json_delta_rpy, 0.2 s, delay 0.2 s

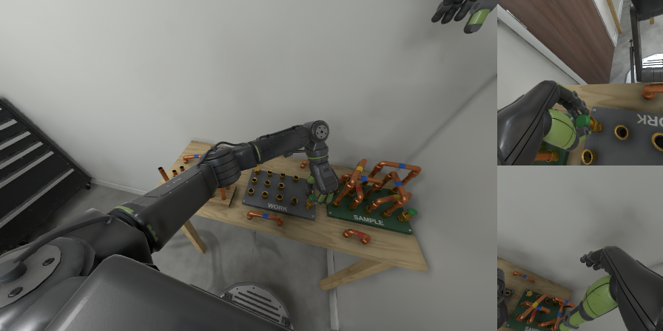R 551 -183 522, 0 0 -100, 100 -4 0, 96, tips 15 -12 123, 21 106 124, 4 106 125, -13 107 122, -28 104 102. L 457 -87 68, -1 0 -100, 74 67 0, 15, tips 16 -30 124, 25 -59 125, 5 -61 125, -10 -43 56, -22 -42 51. Base. Camera 99 24 559, 64 22 -74, 32 -95 0

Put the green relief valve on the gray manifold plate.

{"right": {"position": {"x": -1.0, "y": -0.5, "z": 0.3}}, "left": {"position": {"x": 0.3, "y": -0.3, "z": 1.0}, "rotation": {"roll": -0.4, "pitch": -0.4, "yaw": -7.3}, "grip": 0.00, "thumb": {"thumb_x": -1.5, "thumb_y": -0.3, "thumb_z": 0.7}}}
